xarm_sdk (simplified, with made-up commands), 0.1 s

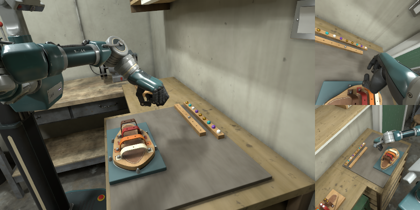R 539 -191 139, 1 -1 -100, 98 -17 1, 6, tips 17 32 106, 18 62 108, 7 44 74, -10 41 66, -21 39 59. Base. Camera 560 -780 415, -1 91 -41, 100 -2 -8
arm.set_servo_cartesian([538.7, -191.0, 139.3, 179.6, 0.3, 80.0])
arm.set_gripper_position(57)
arm.move_thumb(17.3, 31.7, 106.3)
arm.move_index(17.8, 62.3, 107.9)
arm.move_middle(6.6, 43.9, 73.9)
arm.move_ring(-9.6, 40.6, 65.5)
arm.move_little(-21.2, 38.6, 59.1)
base.move(0.0, 0.0, 0.0)

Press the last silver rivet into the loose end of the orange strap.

arm.set_servo_cartesian([561.5, -174.9, 131.9, 179.5, 0.4, 89.4])
arm.set_gripper_position(59)
arm.move_thumb(17.2, 31.8, 106.3)
arm.move_index(17.7, 62.0, 107.4)
arm.move_middle(6.5, 44.0, 73.5)
arm.move_ring(-9.7, 40.6, 65.3)
arm.move_little(-20.7, 38.6, 58.9)
base.move(0.2, -0.1, 0.0)
